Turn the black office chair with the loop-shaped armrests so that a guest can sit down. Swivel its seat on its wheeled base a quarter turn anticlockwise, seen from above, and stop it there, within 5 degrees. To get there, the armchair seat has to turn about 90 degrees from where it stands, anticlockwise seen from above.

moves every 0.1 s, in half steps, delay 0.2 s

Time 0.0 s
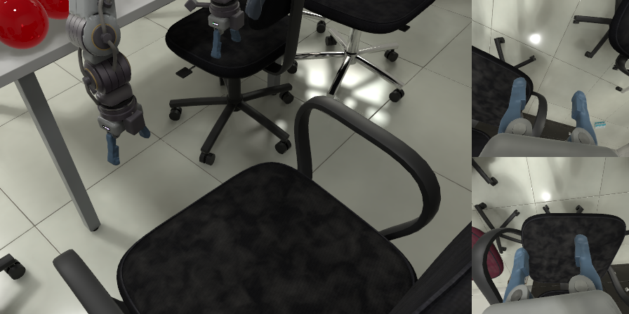C547 R443657402500600500556500583072e443547429 L489657488500600500556500583072e505555520

hold
B504501506
B514502521
B526504539
B536506553
B539507558
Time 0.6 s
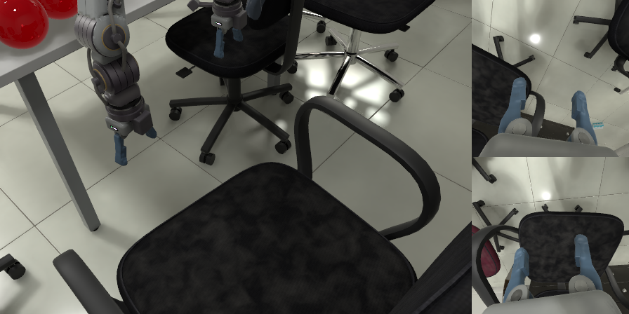C547 R453657402500600500551500586072e454547428 L495657489500600500551500586072e510555522

B536506553
B526504539
B512502519
hold
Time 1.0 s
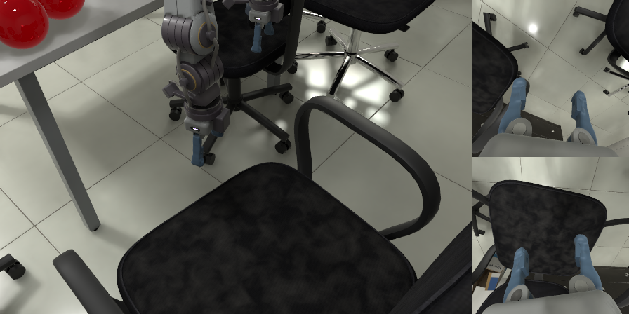C547 R488657402500600500538500592072e482547428 L516657495500600500538500592072e524555530

hold
hold
hold
hold
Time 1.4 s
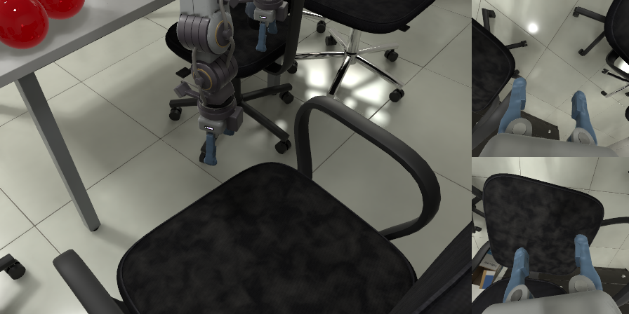C547 R487657402500600500538500593072e483547428 L515657495500600500538500593072e524555530

hold
R515502516500504497500 L492500503
R535502533498510494500 L486500505
R565504559496516488500 L474500512
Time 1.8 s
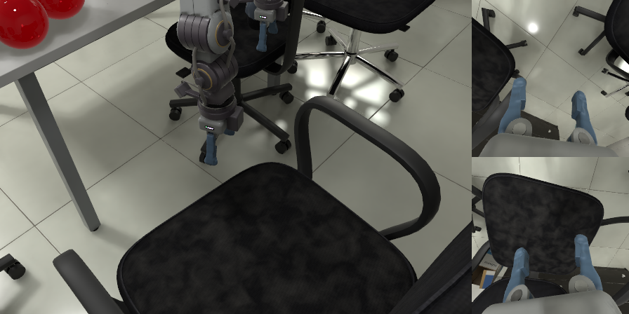C547 R488657402500600500538500593072e483547428 L515657495500600500538500593072e524555530

R583506580495522484500 L464500515
R598506594494524482500 L458500517
R605506599494526482500 L456500518
R606504600493526480500 L456500518
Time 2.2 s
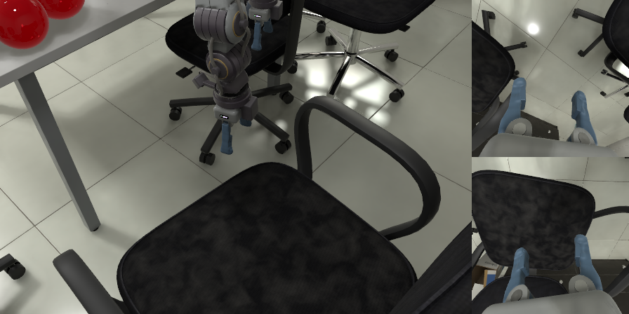C547 R500658413508600497547499588072e487546434 L510657497500600500538500593072e524555530

R606504600494526479500 L456500518
R605506599494528479500 L455500517
R605506599494528479500 L455500517
R605506599494528479500 L455500517
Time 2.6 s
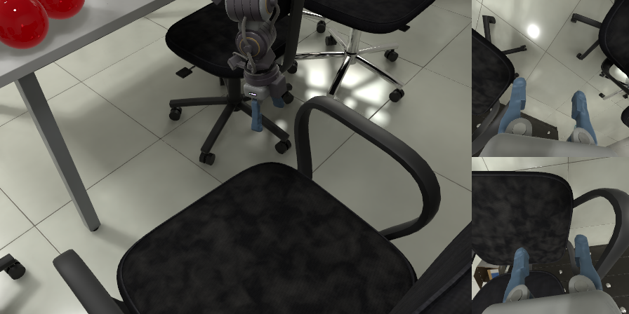C547 R517659429517598492560496580072e492547445 L503657500500600500537500593072e524555529

R602506598494526479500 L456500518e500512500
R593504590494524482500e515534556 L460500517e502520503
R580504580495520484500e509536538 L465500514e505520506
R564502562496516488500e504534522 L473500511e502514503
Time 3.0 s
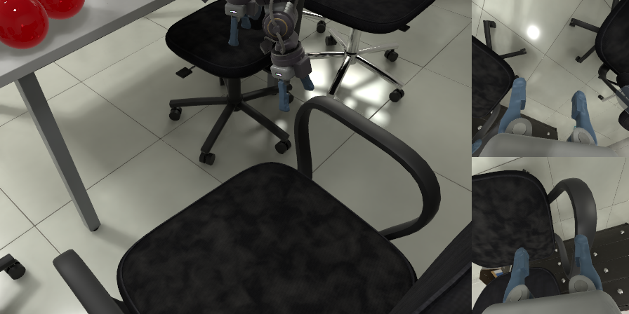C547 R531660442525596486569492572072e495550453 L497657502500600500538500593072e523556528

R547502542497512490500 L479500506e500510500
R527502525498508494500
R514500512
L498500501
